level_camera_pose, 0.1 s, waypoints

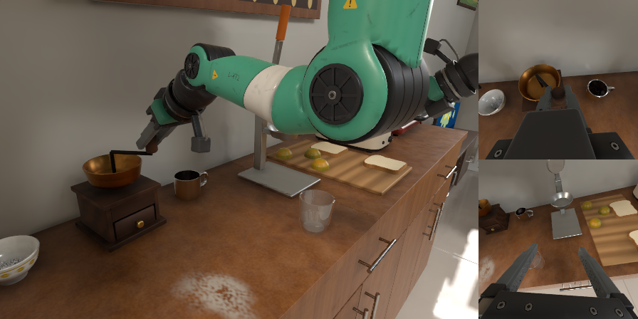R 292 171 642, -57 64 51, 78 23 58, 80. L -177 199 596, -57 64 52, 68 0 73, 24. Base. Camera 398, 0 37 93, 100 -1 0
R573543411443564551578523558080 L456550399443564552568500573024 B500500500

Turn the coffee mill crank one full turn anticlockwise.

R573543411443565550578524558080 L450550416444563553569500572022
